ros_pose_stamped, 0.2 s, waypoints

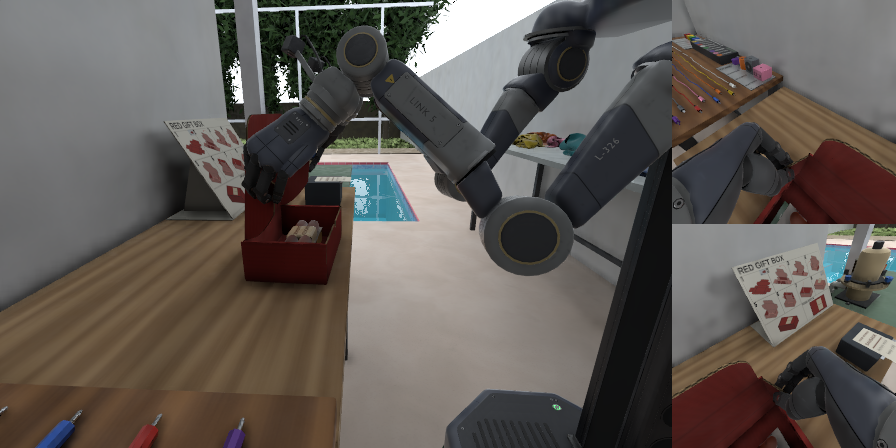R 638 -126 954, 44 44 -78, 55 -82 -16, 0, tips 16 39 124, 22 51 124, 5 52 125, -12 50 121, -27 50 109. L 639 121 956, 44 -44 -78, -54 -82 16, 0, tips 15 -38 124, 21 -50 126, 4 -51 125, -13 -51 121, -27 -49 110. Base. Camera 462 631 1064, 10 -94 -32, -99 -10 -1
right_pose: {position: {x: 0.6384, y: -0.1259, z: 0.9540}, orientation: {x: -0.910, y: -0.251, z: -0.285, w: 0.166}}
right_gripper: {position: 0.0000}
right_thumb: {thumb_x: 0.0164, thumb_y: 0.0388, thumb_z: 0.1241}
right_index: {index_x: 0.0222, index_y: 0.0513, index_z: 0.1242}
right_middle: {middle_x: 0.0046, middle_y: 0.0516, middle_z: 0.1246}
right_ring: {ring_x: -0.0124, ring_y: 0.0505, ring_z: 0.1214}
right_little: {little_x: -0.0272, little_y: 0.0496, little_z: 0.1094}
left_pose: {position: {x: 0.6391, y: 0.1212, z: 0.9556}, orientation: {x: 0.910, y: -0.245, z: 0.289, w: 0.167}}
left_gripper: {position: 0.0000}
left_thumb: {thumb_x: 0.0147, thumb_y: -0.0383, thumb_z: 0.1243}
left_index: {index_x: 0.0209, index_y: -0.0504, index_z: 0.1256}
left_middle: {middle_x: 0.0040, middle_y: -0.0514, middle_z: 0.1247}
left_ring: {ring_x: -0.0126, ring_y: -0.0511, ring_z: 0.1210}
left_little: {little_x: -0.0273, little_y: -0.0485, little_z: 0.1095}
base: {forward: 0.0000, left: 0.0000, turn_left: 0.000}

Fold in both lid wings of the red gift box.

right_pose: {position: {x: 0.6358, y: -0.1188, z: 0.9526}, orientation: {x: -0.920, y: -0.187, z: -0.298, w: 0.171}}
right_thumb: {thumb_x: 0.0200, thumb_y: 0.0718, thumb_z: 0.1068}
right_index: {index_x: 0.0198, index_y: 0.0372, index_z: 0.1172}
right_middle: {middle_x: 0.0047, middle_y: 0.0427, middle_z: 0.1205}
right_ring: {ring_x: -0.0119, ring_y: 0.0463, ring_z: 0.1195}
right_little: {little_x: -0.0271, little_y: 0.0496, little_z: 0.1094}
left_pose: {position: {x: 0.6381, y: 0.1149, z: 0.9532}, orientation: {x: 0.920, y: -0.181, z: 0.301, w: 0.172}}
left_thumb: {thumb_x: 0.0200, thumb_y: -0.0731, thumb_z: 0.1060}
left_index: {index_x: 0.0185, index_y: -0.0302, index_z: 0.1165}
left_middle: {middle_x: 0.0046, middle_y: -0.0436, middle_z: 0.1212}
left_ring: {ring_x: -0.0117, ring_y: -0.0473, ring_z: 0.1191}
left_little: {little_x: -0.0274, little_y: -0.0485, little_z: 0.1095}
base: {forward: 0.0001, left: 0.0001, turn_left: 0.000}
